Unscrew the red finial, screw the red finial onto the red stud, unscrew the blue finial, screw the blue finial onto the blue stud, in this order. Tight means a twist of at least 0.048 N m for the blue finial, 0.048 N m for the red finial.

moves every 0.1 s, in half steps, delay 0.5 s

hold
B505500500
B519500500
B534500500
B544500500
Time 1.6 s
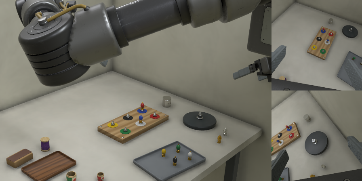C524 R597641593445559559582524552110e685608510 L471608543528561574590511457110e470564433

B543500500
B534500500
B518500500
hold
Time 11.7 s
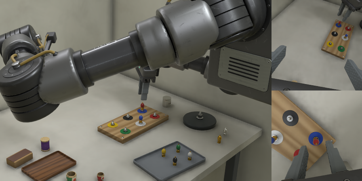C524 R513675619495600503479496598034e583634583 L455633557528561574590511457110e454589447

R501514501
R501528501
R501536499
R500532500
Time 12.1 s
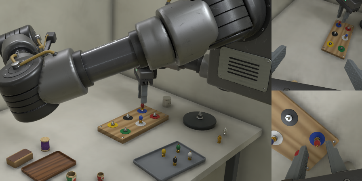C524 R513677619500600500481500598034e580633584 L455634557528561574590511457110e454589447

R501526499
R501516499501500499500
hold
R500502500
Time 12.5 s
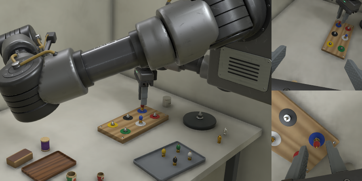C524 R513680619500600500481500598034e580633583 L455634557528561574590511457110e454589447

hold
R500500500500500500467
hold
hold
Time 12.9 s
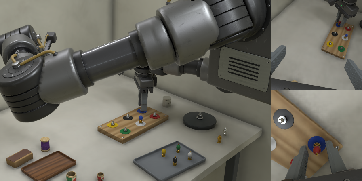C524 R513685619501600500481500598034e580633582 L455634557528561574590511457110e454589447

hold
hold
hold
hold
hold
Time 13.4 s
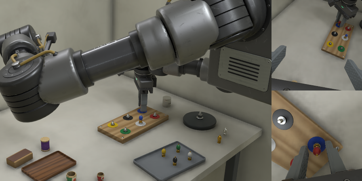C524 R513685619501600500481500598018e580633582 L455634557528561574590511457110e454589447

R500500500500454500500
R500500500500408500500
R500500500500382500500
R500500500500380500500
R500500500500380500500
R500500500500382500500
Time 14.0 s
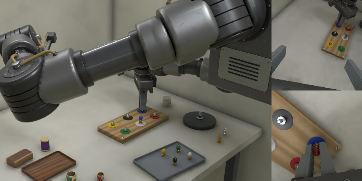C524 R513685619501600500479500598012e580633582 L455634557528561574590511457110e454589447

R500498500500382500500
R500498500500382500500
R500496500500382500500
R500496500500382500500
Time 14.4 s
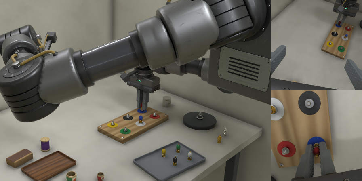C524 R513685619500600501410500544012e581634582 L455634557528561574590511457110e454589447

R500496500500380500500e485484516
R500494500501382499500
R500494500501382499500
R500494500500382500500
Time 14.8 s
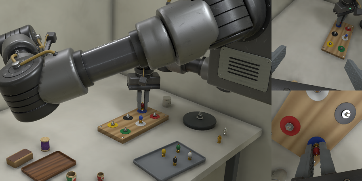C524 R513685619499600500404500472012e581634582 L455634557528561574590511457110e454589447

R500494500500382500500
R500494500501382501500
R500494500501382501500
R500494500500382500500e490484519
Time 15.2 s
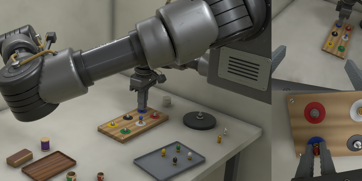C524 R513685619500600500456500410012e579631585 L455634558528561574590511457110e454589447

R500494500500382500500e494494505
R500494500500382500500e497500497
R500494500501382501500e497498500
R500494500501382501500e497496500
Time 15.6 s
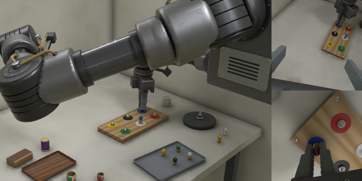C524 R513685619500600500546500411012e575626591 L455634558528561574590511457110e454589447

R500494500500380500500e497498500
R500494500500380500500e499500496
R500494500500380500500e499502496
R500494500500388500500e497500500
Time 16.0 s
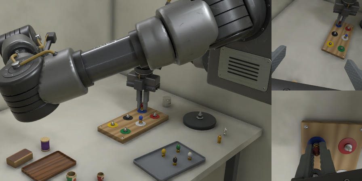C524 R513685619500600499597500475012e575625592 L455634557528561574590511457110e454589447

R500494500500428500500
R500494500501470501500
hold
hold
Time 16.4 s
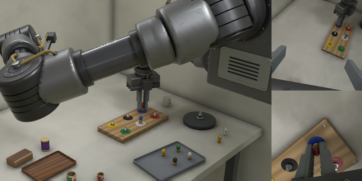C524 R513685619501600500584500555012e575625592 L455634557528561574590511457110e454589447

R500494500500500500510
R500494500500500500509
hold
hold
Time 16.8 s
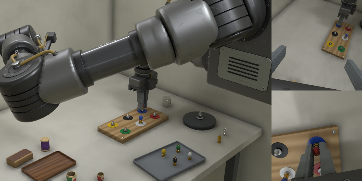C524 R513685619500600500562500579012e575625593 L455634558528561574590511457110e454589447

R503502497500508500500
R501502499500548500500
R501502499500590500500
R501502499500614500500
R500502497500620500500
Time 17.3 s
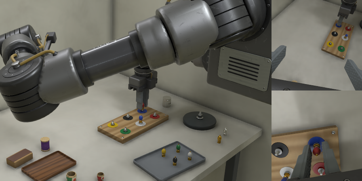C524 R513684620500600500562500579021e574625593 L455633557528561574590511457110e454589447

R500500500500618500500
R500500500500618500500
R500500500500618500500
R500500500500618500500
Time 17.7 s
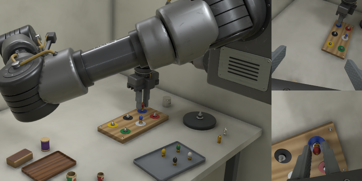C524 R513684620500600500583500556021e575627590 L455634557528561574590511457110e454589447

R501500499500618500500
R501500499500618500500
R500500500501620499500
R501502501501618499500
